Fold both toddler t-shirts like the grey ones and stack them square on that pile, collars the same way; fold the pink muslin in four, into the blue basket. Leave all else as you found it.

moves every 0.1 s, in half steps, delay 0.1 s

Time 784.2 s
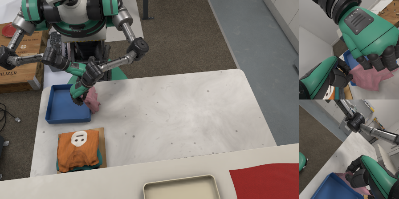C558 R421740426506600497599495514000t516544622i520558625m504557624r488553622l472555610e319724447 L424739396507600495599494514000t516455622i519440626m504443625r487448622l472445609e487720462

R462516498498500496500e477504513 L462514500
R462516498498500496500e476502514 L462514498496500497500
R462518500498500496500 L462516500496500495500
R464518499498500496500 L462518500496500495500
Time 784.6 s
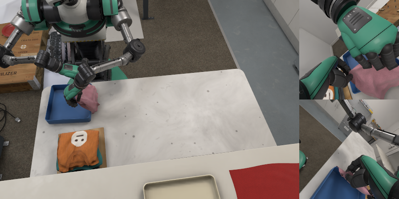C558 R413743425509599495599492514000t516544622i520558625m504557624r488553622l472555610e310725452 L416742395509599493599492514000t516455622i519440626m504443625r487448622l472445609e483720460

R464518499497500495500 L464518499496500495500
R464520499497500495500 L467520500496500495500e488498494
R467522500497500495500 L467520500496500495500
R467522500 L467520500496500495500
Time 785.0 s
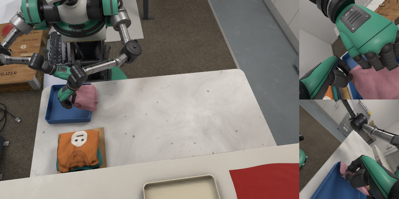C558 R406747425513599493598488514000t516544622i520558625m504557624r488553622l472555610e303727457 L409746394513599490598488514000t516455622i519440626m504443625r487448622l472445609e479720458

R467522500498500496500 L467522500496502495500
R466522498497500495500 L467524500496502495500
R468524498497500495500 L469524499496500495500
R469524499497500495500l500499500 L467524500496500495500
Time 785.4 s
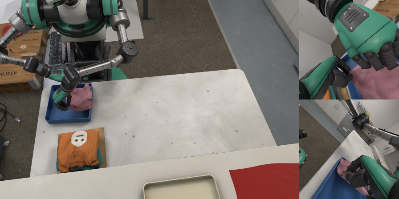C558 R400751424516598492598485514000t516544622i520558625m504557624r488553622l472555610e296728463 L402750394516598487598485513000t516455622i519440626m504443625r487448622l472445609e474721457

R469524499497502495500 L469524499496500495500
R469524499 L470524501496500495500
R470526501498500496500 L470524501496500495500
R471526500498500496500 L471524500496502495500
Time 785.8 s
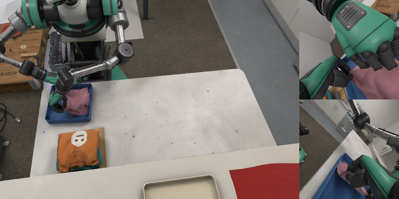C558 R393756423519598490598482513000t516544622i520558625m504557624r488553622l472554610e291729469 L396755393520597485597482514000t516455622i519440626m504443625r487448622l472445609e469722456

R473524499498500496500 L473524499
R475522499498500496500 L478522500498500496500
R481518502 L483516501
R487512502 L487510502497500499500
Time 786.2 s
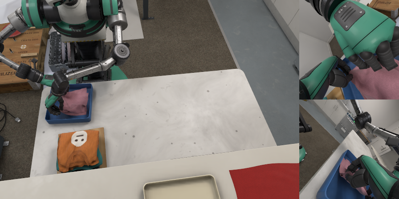C558 R388761423522597489597480514000t516544622i520558625m504557624r488553622l472554610e287729474 L390760393523596483597479514000t516455622i519440626m504443625r487448622l472445609e464723455

hold
L496502502
hold
hold
R496502502499500498500
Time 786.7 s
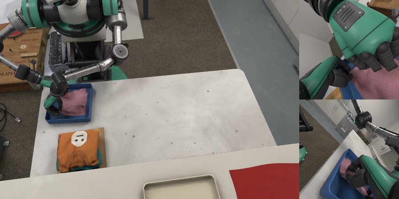C558 R387763423522597489597480514000t516544622i520558625m504557624r488553622l472554610e287729475 L389761392523596482597479514000t516455622i519440626m504443625r487448622l472445609e463723455

hold
L497504504
hold
hold
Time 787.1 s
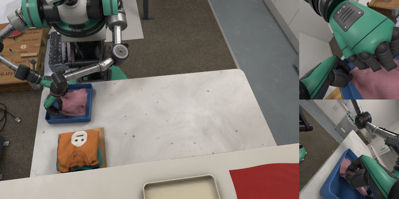C558 R387763422522597489597479514000t516544622i520558625m504557624r488553622l472554610e287729475 L389762393523596482597479514000t516455622i519440626m504443625r487448622l472445609e463723456

hold
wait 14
R494504501 L494504501
R489508501 L490508498
R486510502 L487510500
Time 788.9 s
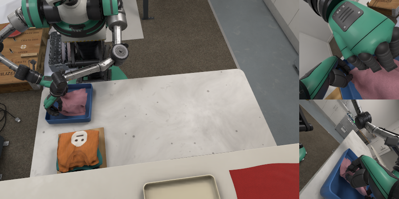C558 R387763422522597489597479514000t516544622i520558625m504557624r488553622l472554610e287729475 L388762393523596482597479514000t516455622i519440626m504443625r487448622l472445609e463723456

R483512501 L485512501
R485512501 L487512500
R489510501 L489510501t503476487
R492508502t502516493i500487495m501495498r500502500l500502500 L492508502t502483492i502515495m500506498r500498500l500498500
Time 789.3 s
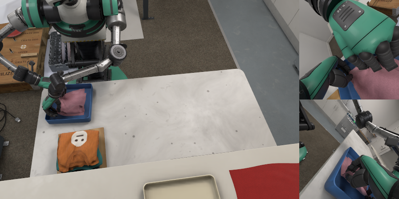C558 R384765422522597489597479514000t516544622i520558625m504557624r488553622l472554610e285728477 L386764392523596482597479514000t516455622i519440626m504443625r487448622l472445609e460724455

Rt500501500i501496499m501500500r500505500l500505500 L494506501t500498499i502507498m500501499r500495500l500495500
R492502502t499488502i501504500m500506501r500508500l500509500 Lt499513502i502497500m500494500r500493499l500490500
R492502502t499489502i500502500m500503501l500506500 L494500501t498511502i500500499m500498500r500495500l500495500
R492500502t499483502i500509500m499508501r500509500l501507500 L492500502t498516502i500493500m500492501r500492500l500493500
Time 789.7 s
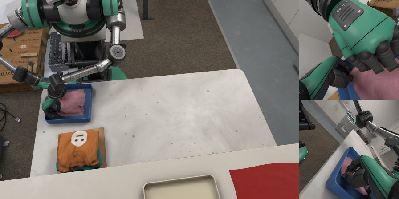C558 R383766422522597489597479514006t515539623i521559625m504560625r488559621l472561610e285728477 L385765392523596482597479514004t516460623i521441625m504441625r487442621l472439609e459724455

R492498502t500494501i500503500m500502500r500503500l500503500 L492496502t499506501i500498500m500497501r500496501l500498500
R492492502t500494500i500505500m500505500r500505500l500506500 L494492501t500506500i500494500m500492500r500493500l500494500
R492488502t500499500 L492488502m500495500
R489484501 L489484501m500498500
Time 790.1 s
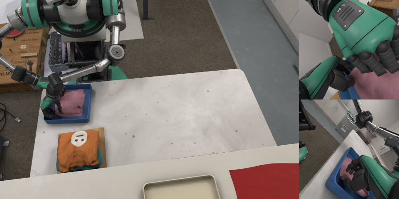C558 R382765422522597489597479514022t515528624i521565625m504565625r488565621l472567610e284727478 L384764392523596482597479514021t515471624i521436625m504434625r487435622l472434610e458723455

R485482501t500498500i500502500m500502500r500502500l500502500 L487480500t500502500i500498500m500499500r500498500l500498500
R483476501m500501500 L484474499
R482472500t500497500i500503500m500502500r500503500l500503500 L483472501t500503500i500497500m500498500r500497500l500497500
R483468501m500502500e501488488 L483468501
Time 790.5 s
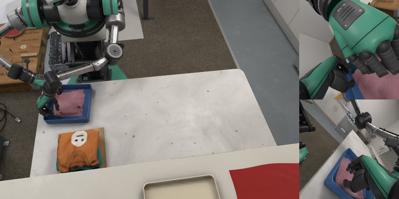C558 R379760422522597489597479514026t515526624i521567625m504567625r488568621l472569610e283725479 L381759392523596482597479514025t515473624i521433625m504432625r487432621l472431609e455721454

R483464501t500497500i500503500m500503500r500503500l500503500 L485464501t500503500i500497500m500498500r500497500l500497500e495474494
R486460502t501497500i500503500m500503500r500503500l500503500 L487460500t500504500i500497500m500497500r500497500l500496500e499464494
R490460502m500503500 L491456500l500497500e504460494
R495462503t500496500i500504500m500504500r500504500l500504500 L496460502t500505500i500496500m500496500r500496500l500496500e508470494
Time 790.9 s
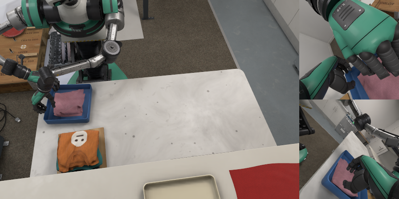C558 R377751421522597489597479514033t515523624i521571625m504571625r488571622l472573610e282721479 L378750391523596482597479514033t515477624i521429625m504429625r487429621l472427610e453715453

R496468502 L498468501m500497500e509474496
R496482502t500497500 L500482500e510484498
hold
hold
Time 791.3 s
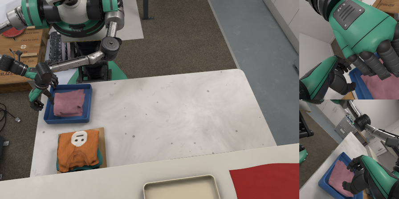C558 R376745421522597489597479514040t515520624i521574625m504574625r488575622l472576610e282720478 L379744391523596482597479514040t514481624i521426625m504426625r487425621l472424610e453709452

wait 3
R497504504
R495506504
hold
hold
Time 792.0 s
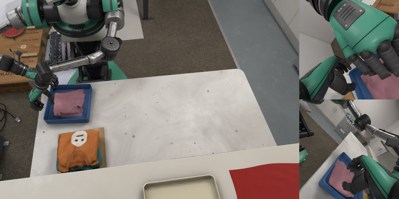C558 R376746422522597489597479514040t515519624i521574625m504574625r488575622l472576610e282720478 L379744391523596482597479514040t514481624i521426625m504426625r487425621l472424610e453709452

hold
R496500502500502500500t500495500i500505500m500505500r500505500l500505500 L503496501503498501500t501505500i500495500m500495500r500495500l500495500
R496500502501504502500t500489500i500511500m500511500r500511500l500511500 L509490500503494501500t501510500i500489500m500489500r500489500l501491500
R498498501503508501500t500484500i500515500m500516500r500514500l500515498 L518482500502490504500t500515500i500485500m500485500r500485500l501486499
R499498503504512503500t500485500i500514500m500515500r500515500l500513497 L525474501503486505500t500516500i500484500m500484500r500484500l500486497
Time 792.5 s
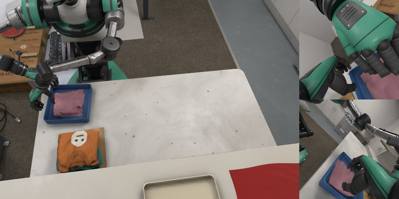C558 R376745421522597489597480512049t515515624i521579625m504579626r488579622l472582610e281719479 L380743391523596484597480516049t515485624i521421625m504421626r487421622l472419610e454708452

R498498501502514504500i500509500 L536470501503484507500i500490500r500490500
R500498500502514504500r500505500 L543468502506482508500l500496498
R500498500504516505500 L548470504506480508500
R500498500504516505500 L551470505505480506500
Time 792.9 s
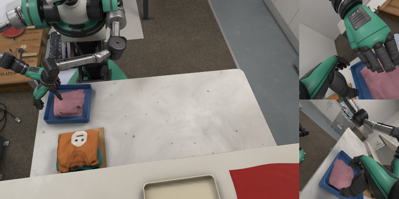C558 R377745421518598489598482502078t515501624i521593625m504593626r488594622l472594607e281718479 L387737391519597488595485526079t515500624i521406625m504406626r487406622l473408608e462708453

R499500498502516504500 L554472506505482506500
R501500497502516504500 L556472507503480507500
R505500496504524505500 L563474508503474507500e570500518
R508502494506530504500 L570474509502470508500
